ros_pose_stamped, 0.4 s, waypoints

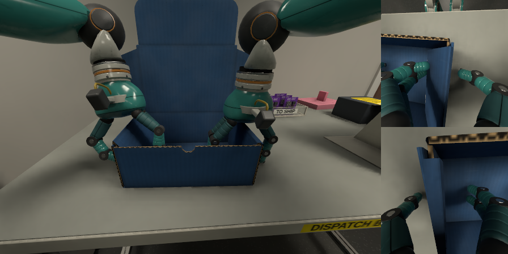R 467 -105 868, 0 3 -100, -3 100 3, 87, tips 0 -52 146, 12 52 147, -12 51 147. L 436 112 883, -26 -17 -95, -6 99 -15, 53, tips 0 32 130, 12 -33 131, -12 -43 145. Base. Head 0 25. Camera 199 0 1064, 91 0 -42, 0 -100 0
right_pose: {position: {x: 0.4668, y: -0.1052, z: 0.8678}, orientation: {x: -0.014, y: 1.000, z: 0.013, w: 0.001}}
right_gripper: {position: 0.0868}
right_thumb: {thumb_x: 0.0000, thumb_y: -0.0525, thumb_z: 0.1455}
right_index: {index_x: 0.0115, index_y: 0.0516, index_z: 0.1466}
right_middle: {middle_x: -0.0115, middle_y: 0.0513, middle_z: 0.1467}
left_pose: {position: {x: 0.4361, y: 0.1115, z: 0.8833}, orientation: {x: 0.022, y: -0.988, z: 0.081, w: 0.131}}
left_gripper: {position: 0.0530}
left_thumb: {thumb_x: 0.0000, thumb_y: 0.0323, thumb_z: 0.1298}
left_index: {index_x: 0.0115, index_y: -0.0329, index_z: 0.1309}
left_middle: {middle_x: -0.0115, middle_y: -0.0426, middle_z: 0.1450}
base: {forward: 0.0000, left: 0.0000, turn_left: 0.000}
head: {pan: 0.000, tilt: 0.436}

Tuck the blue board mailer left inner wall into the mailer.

right_pose: {position: {x: 0.4659, y: -0.1062, z: 0.8584}, orientation: {x: -0.013, y: 1.000, z: -0.003, w: -0.003}}
right_gripper: {position: 0.0891}
right_thumb: {thumb_x: 0.0000, thumb_y: -0.0520, thumb_z: 0.1455}
right_index: {index_x: 0.0115, index_y: 0.0525, index_z: 0.1473}
right_middle: {middle_x: -0.0115, middle_y: 0.0549, middle_z: 0.1469}
left_pose: {position: {x: 0.4372, y: 0.1147, z: 0.8777}, orientation: {x: 0.012, y: -0.990, z: 0.022, w: 0.139}}
left_gripper: {position: 0.0272}
left_thumb: {thumb_x: 0.0000, thumb_y: 0.0187, thumb_z: 0.1281}
left_index: {index_x: 0.0115, index_y: -0.0197, index_z: 0.1268}
left_middle: {middle_x: -0.0115, middle_y: -0.0236, middle_z: 0.1419}
head: {pan: -0.001, tilt: 0.436}
